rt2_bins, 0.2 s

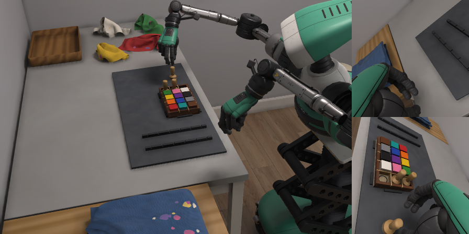R 520 -506 905, 1 2 -100, 52 86 2, 33, tips 15 23 124, 24 71 126, 6 71 125, -10 40 66, -21 39 59. L 463 94 943, -2 0 -100, -100 0 2, 15, tips 15 -32 125, 24 -62 126, 6 -62 125, -10 -40 66, -21 -39 59. Base. Camera 860 1093 1721, -17 -81 -56, -97 24 -4

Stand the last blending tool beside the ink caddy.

0 127 125 123 127 128 129 167 128 128 128 128 128 128 128 128 128 128 128 128 128 128 128 128 128 128 128 128 128 214 128 128 128 128 128 128 128 128 128 128 128 128 128 128 128 128 128 128
